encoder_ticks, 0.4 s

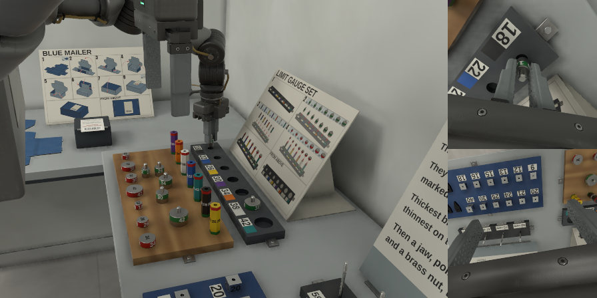R joints 134 27 -89 142 -68 39 -146, 311 -155 386, 0 0 -100, 0 100 0, 110. L joints 87 33 -124 52 -59 19 49, 619 446 39, 0 0 -100, 91 42 0, 17. Torso joints 842. Base. Camera 172 -652 540, 37 83 -41, 92 -40 3
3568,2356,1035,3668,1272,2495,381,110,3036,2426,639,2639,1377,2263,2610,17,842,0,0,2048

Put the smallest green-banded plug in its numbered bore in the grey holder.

3568,2356,1035,3668,1272,2495,382,110,3030,2426,641,2639,1381,2260,2612,0,842,0,0,2048
